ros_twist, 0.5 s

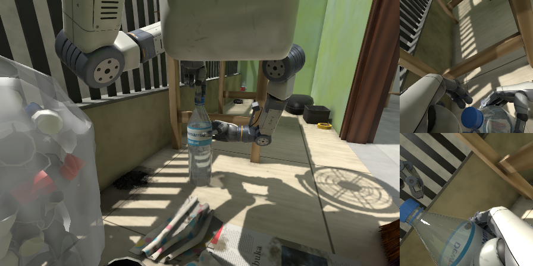R 155 -219 209, 68 74 0, 74 -68 1, 77, tips 15 2 125, 21 93 126, 4 94 125, -12 93 122, -28 94 108. L 154 -220 326, 0 1 -100, -27 96 1, 40, tips 15 -19 124, 24 -74 125, 7 -75 125, -10 -40 66, -22 -39 60. Camera -92 381 427, 36 -87 -33, -93 -38 -1

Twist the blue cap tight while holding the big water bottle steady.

right_twist: {linear: {x: 0.000, y: 0.000, z: 0.000}, angular: {x: 0.00, y: 0.00, z: 0.00}}
right_gripper: {position: 0.062}
right_thumb: {thumb_x: 0.000, thumb_y: 0.000, thumb_z: 0.000}
right_index: {index_x: 0.000, index_y: 0.000, index_z: 0.000}
right_middle: {middle_x: 0.000, middle_y: 0.000, middle_z: 0.000}
right_ring: {ring_x: 0.000, ring_y: 0.000, ring_z: 0.000}
right_little: {little_x: 0.000, little_y: 0.000, little_z: 0.000}
left_twist: {linear: {x: 0.002, y: -0.001, z: -0.006}, angular: {x: 0.00, y: 0.00, z: 0.00}}
left_gripper: {position: 0.012}
left_thumb: {thumb_x: 0.000, thumb_y: -0.018, thumb_z: -0.001}
left_index: {index_x: 0.000, index_y: 0.013, index_z: 0.001}
left_middle: {middle_x: -0.001, middle_y: 0.017, middle_z: -0.001}
left_ring: {ring_x: 0.000, ring_y: 0.000, ring_z: 0.000}
left_little: {little_x: 0.000, little_y: 0.000, little_z: 0.000}
